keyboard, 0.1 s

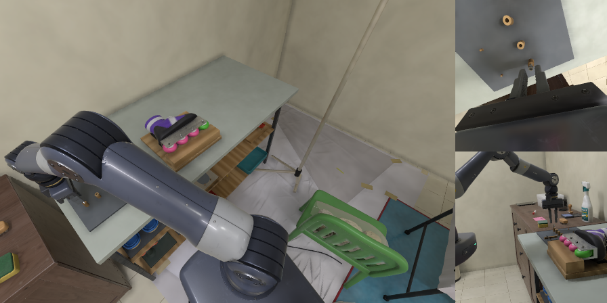R -496 648 322, 0 100 1, 63 1 -78, 18. Base. Camera 720, 1 78 63, 100 -1 0

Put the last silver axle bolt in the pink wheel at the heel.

> f4 w1
